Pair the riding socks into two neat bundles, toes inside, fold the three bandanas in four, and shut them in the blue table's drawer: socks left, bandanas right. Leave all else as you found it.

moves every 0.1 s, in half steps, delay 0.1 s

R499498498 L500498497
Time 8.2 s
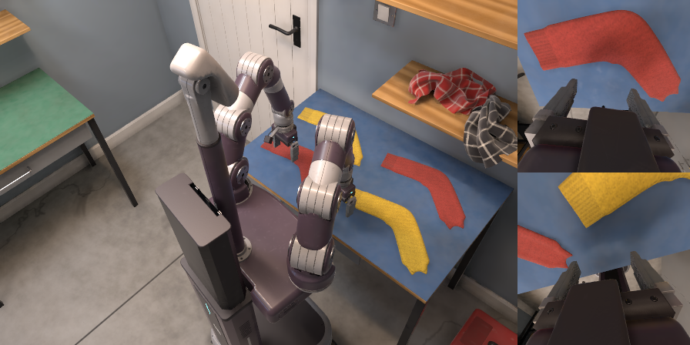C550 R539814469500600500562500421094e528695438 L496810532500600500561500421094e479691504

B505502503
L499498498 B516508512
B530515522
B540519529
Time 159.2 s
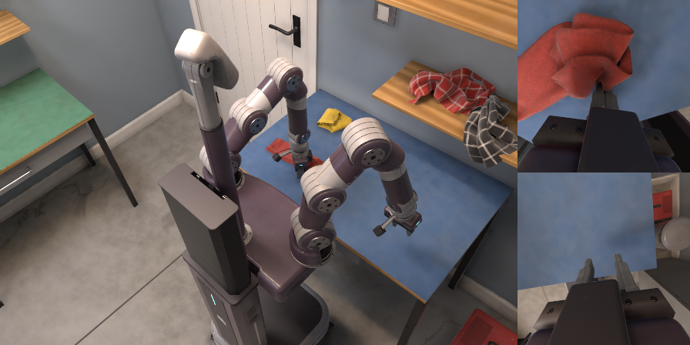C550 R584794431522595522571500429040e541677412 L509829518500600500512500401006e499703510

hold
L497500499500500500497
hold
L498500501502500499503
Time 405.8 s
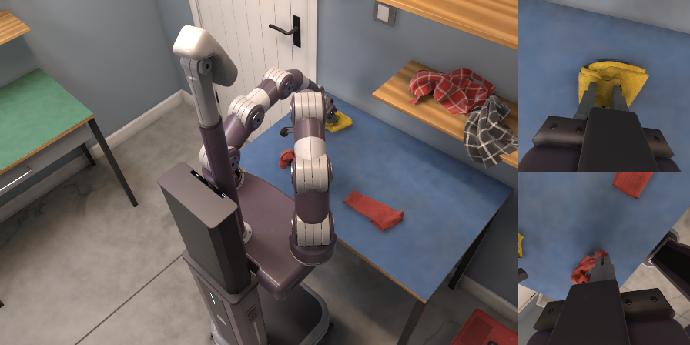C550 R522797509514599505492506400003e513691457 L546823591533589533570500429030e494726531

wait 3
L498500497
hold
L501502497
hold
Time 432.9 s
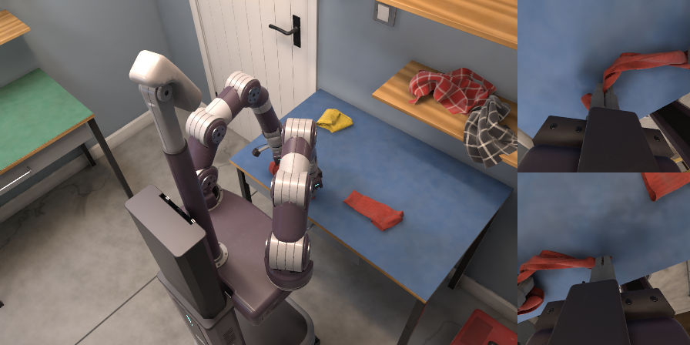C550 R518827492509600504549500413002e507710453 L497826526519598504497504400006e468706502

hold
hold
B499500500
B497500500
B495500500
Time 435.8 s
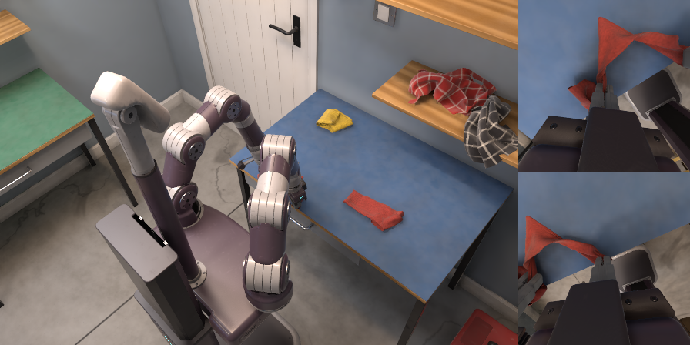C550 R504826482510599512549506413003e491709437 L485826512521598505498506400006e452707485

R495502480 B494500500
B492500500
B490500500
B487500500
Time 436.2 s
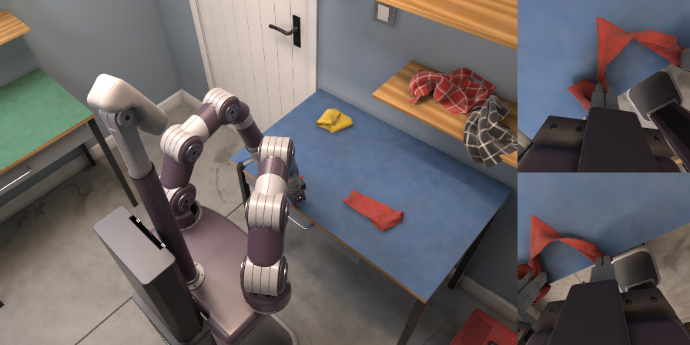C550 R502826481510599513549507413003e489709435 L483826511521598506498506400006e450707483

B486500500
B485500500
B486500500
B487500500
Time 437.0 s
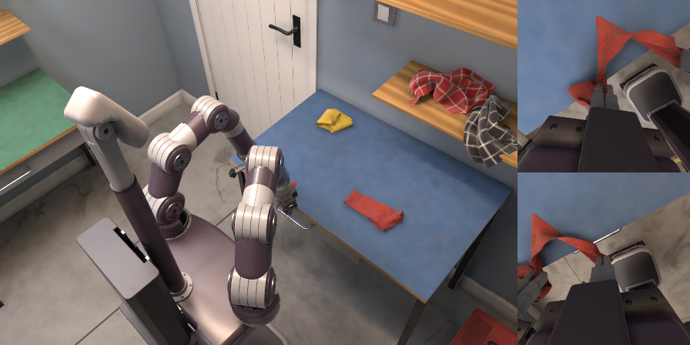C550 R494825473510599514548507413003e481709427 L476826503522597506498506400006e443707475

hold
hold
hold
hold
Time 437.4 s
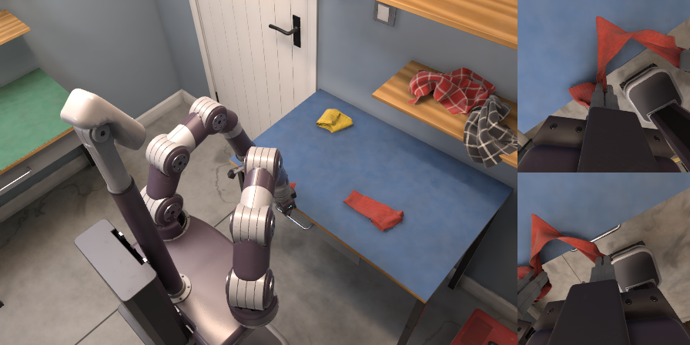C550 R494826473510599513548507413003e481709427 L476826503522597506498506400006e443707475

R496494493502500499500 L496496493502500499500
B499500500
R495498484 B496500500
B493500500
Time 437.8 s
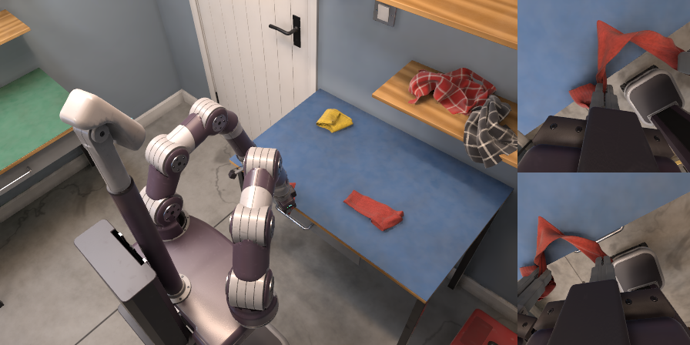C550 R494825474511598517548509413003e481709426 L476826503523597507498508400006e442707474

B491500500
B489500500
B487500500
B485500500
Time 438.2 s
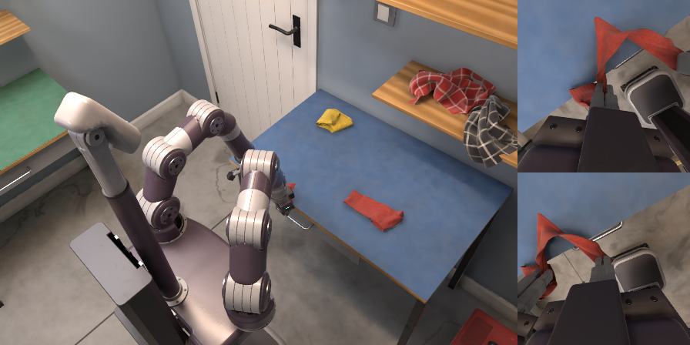C550 R492825472511598517548510413003e477709423 L474826501523597507499508400006e439707471

B485500500
B486500500
B488500500
B490500500
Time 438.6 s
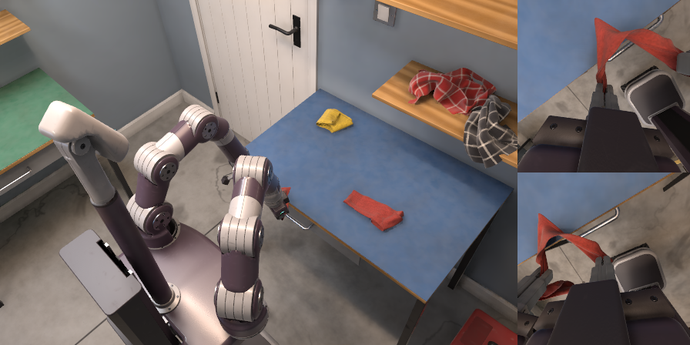C550 R487825468511598518548510413003e473709419 L470826496523597507499508400006e435707467

B492500500
B495500500
hold
hold
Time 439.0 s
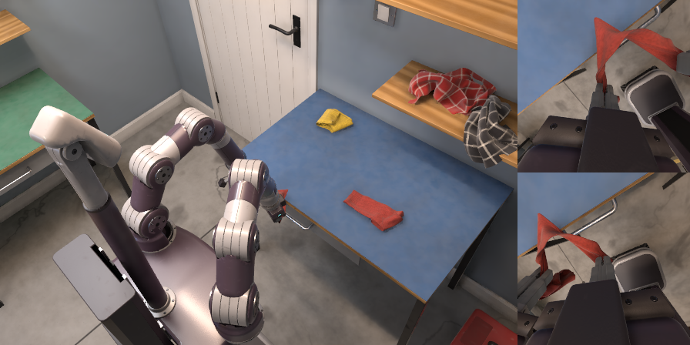C550 R485825466511598518548510413003e471709417 L468826494523597507499508400006e433707465

R497496495500500500500 L497496495500500500500
hold
hold
hold
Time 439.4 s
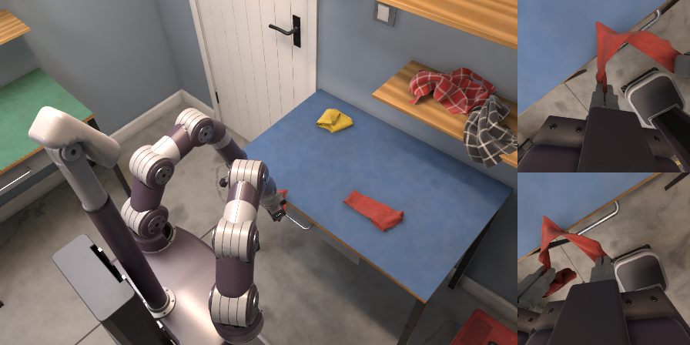C550 R485824467512597520548512413003e471709417 L469826495524597508499509400006e434708465

hold
hold
hold
hold
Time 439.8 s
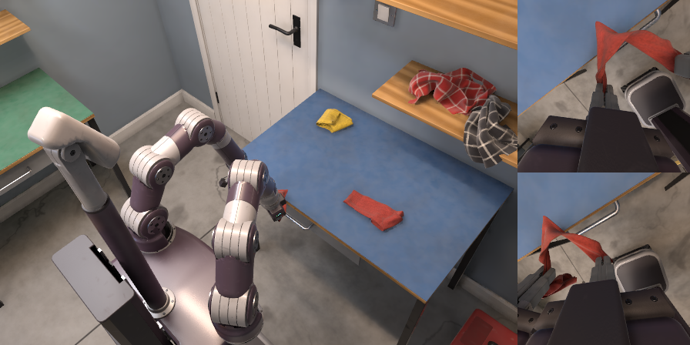C550 R485824467512597520548512413003e472709417 L469826495524597508499508400006e434708465

hold
hold
hold
hold
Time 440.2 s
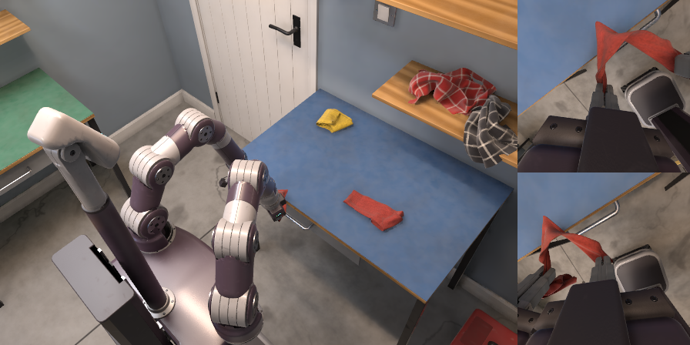C550 R485824467512597520548512413003e472709417 L469826495524597508499508400006e434708465

hold
hold
hold
hold
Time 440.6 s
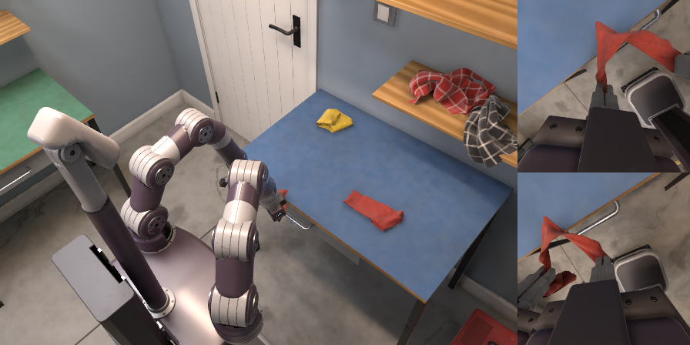C550 R485824467512597520548512413003e472709417 L469826495524597508499508400006e434708465

hold
hold
hold
hold
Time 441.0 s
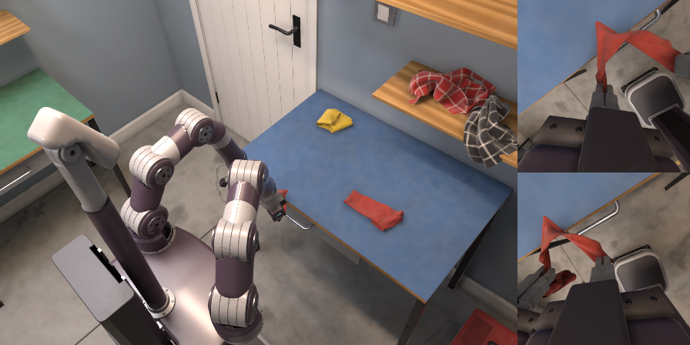C550 R485824467512597520548512413003e472709417 L469826495524597508499508400006e434708465

hold
hold
hold
hold
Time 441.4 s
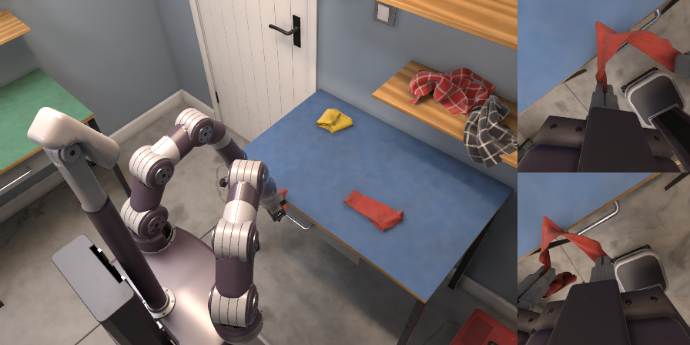C550 R485824467512597520548512413003e472709417 L469826495524597508499508400006e434708465

hold
hold
hold
hold
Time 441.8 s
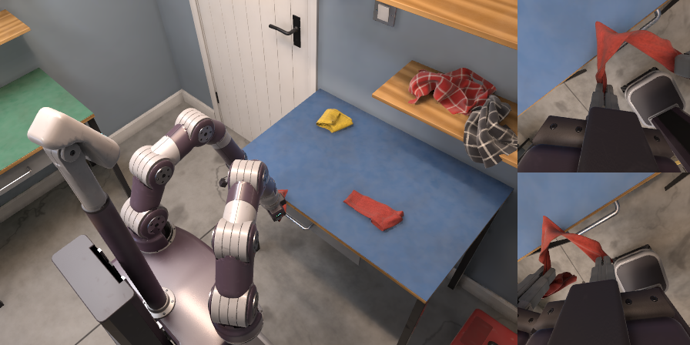C550 R485824467512597520548512413003e472709417 L469826495524597508499508400006e434708465

B498500500
B495500500
L487496489 B493500500
B490500500
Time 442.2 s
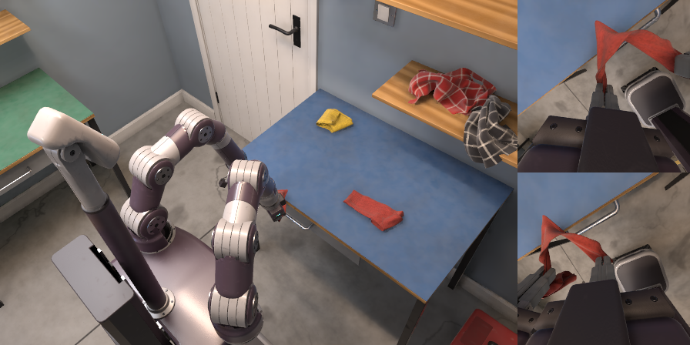C550 R485824467512597520548512413003e470709416 L468826494524597508499508400006e433708464

B488500500
B486500500
B486500500
B486500500
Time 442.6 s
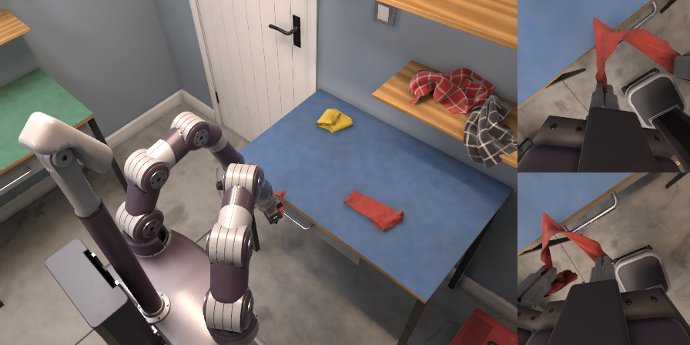C550 R481824464512597521548513413003e466709412 L465826491524597508499509400006e429708460

B486500500
B487500500
B489500500
R495496491500500500500 L493494492500500500500 B504500500
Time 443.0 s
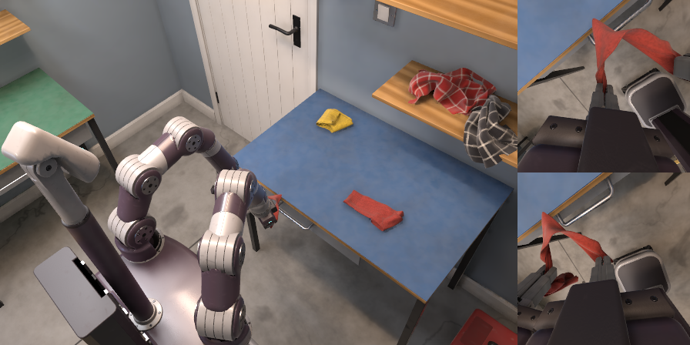C550 R477824460512597521548513413003e463709408 L462826487524597509499509400006e425708456

hold
hold
R494500482
hold
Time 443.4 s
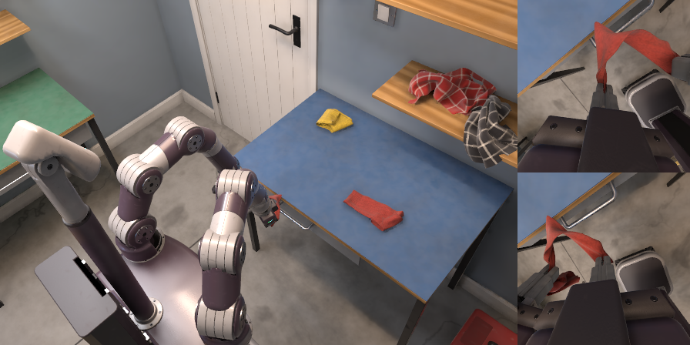C550 R479824462512597522547514413002e464709410 L463826489525597509500509400005e426708458

hold
hold
hold
hold
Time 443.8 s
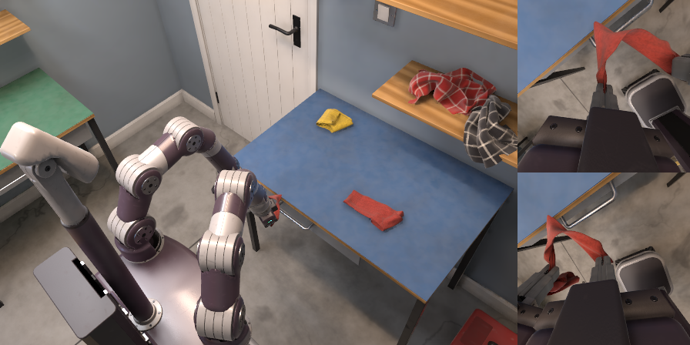C550 R478824462513597523547514413002e464709410 L463826488525597509500509400005e427708458

hold
R498496497500500500500 L498496497500500500500
hold
R496498489
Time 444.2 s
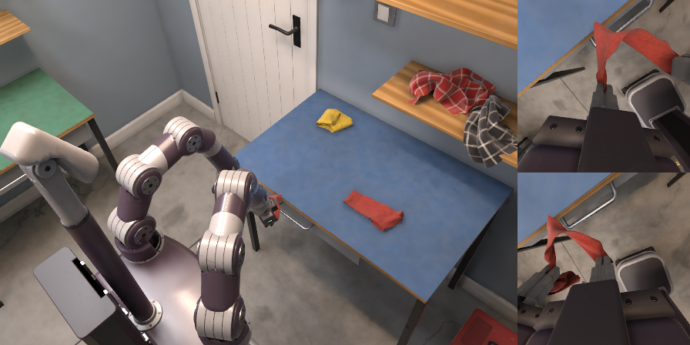C550 R479823463513596524547515413002e464710410 L463826489525596509500509400005e427709458

L493498492
hold
hold
hold
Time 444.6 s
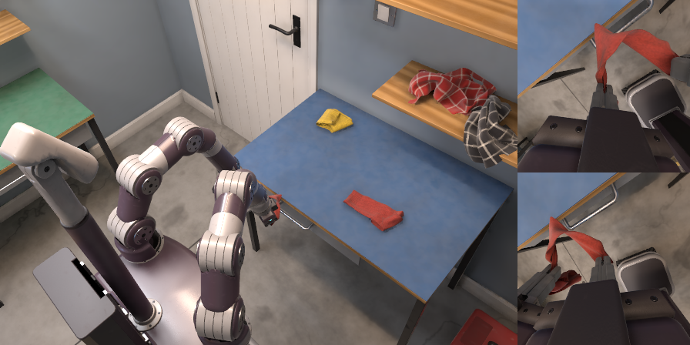C550 R479823463513596524547515413002e464710410 L463826489525596509500509400005e427709458

hold
hold
hold
hold
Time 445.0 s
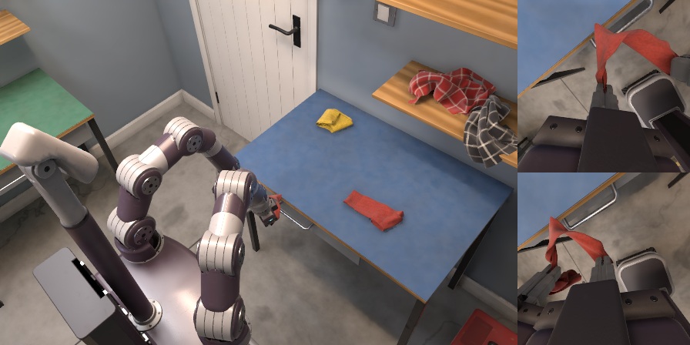C550 R479823463513596524547515413002e464710410 L463826489525596509500509400005e427709458

hold
hold
B499500500
B497500500
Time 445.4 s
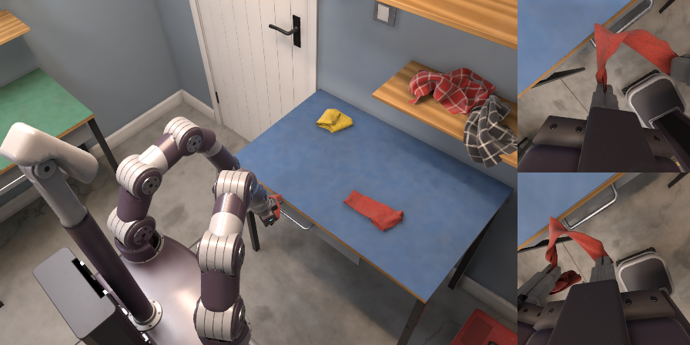C550 R479823463513596524547515413002e464710410 L463826489525596509500509400005e427709458

B493500500
B490500500
B488500500
B487500500
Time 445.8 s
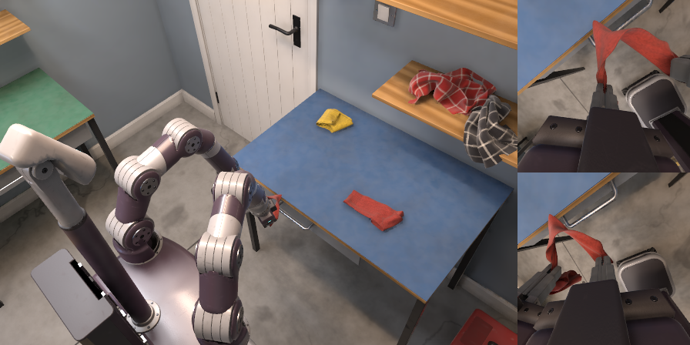C550 R477823462513596525547516413002e461710407 L462826487525596510500510400005e424709455

B487500500
B488500500
B490500500
B492500501
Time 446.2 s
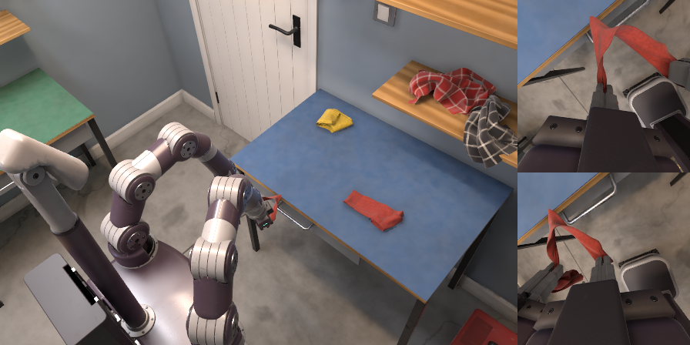C550 R474823459513596526547517413002e458710403 L460826485526596511501511401005e421709451

R495496491500500500500 L493494492502500499500 B501500500
L492496491500500500500
R494500482496500500500
hold
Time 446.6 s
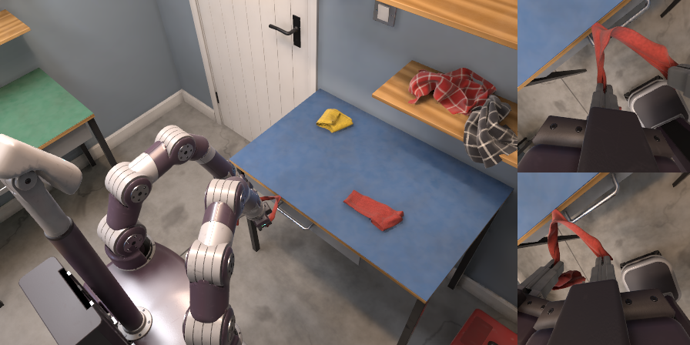C550 R474823460514595528547519414002e458710403 L461826486527595512502512401005e421710452

hold
hold
hold
hold
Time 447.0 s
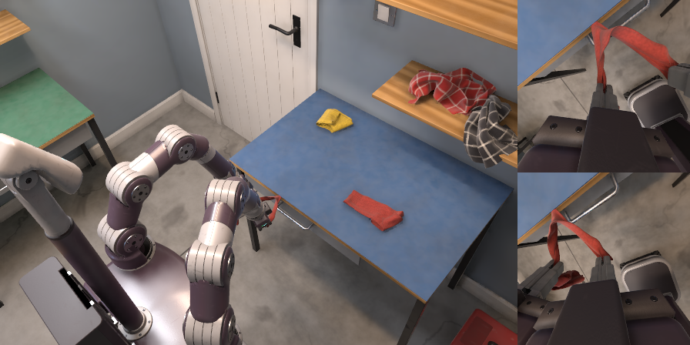C550 R474823460514595528547519414002e458710403 L461826486528595512502512401005e422710452

hold
hold
R497496495500500500500 L497496495500500500500
hold
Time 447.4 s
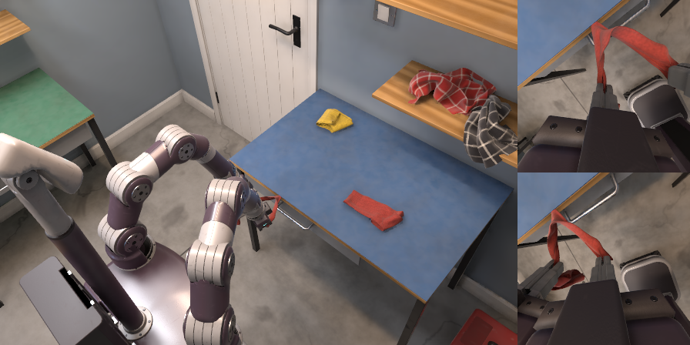C550 R474823460514595529547519414002e458711403 L462826486528595513502512401005e422710452

hold
hold
hold
hold
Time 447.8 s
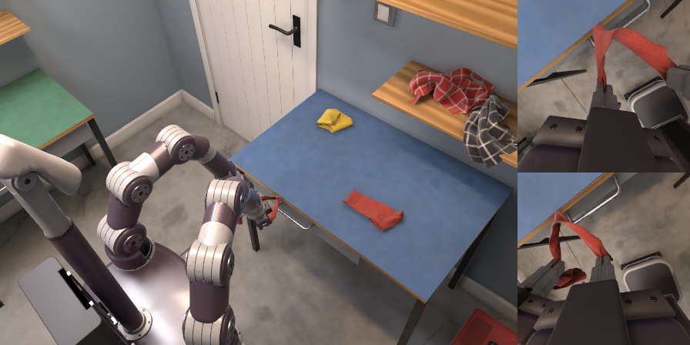C550 R474822461514594530548520414002e458711403 L462825486528595513502513401005e422710452

hold
hold
hold
hold
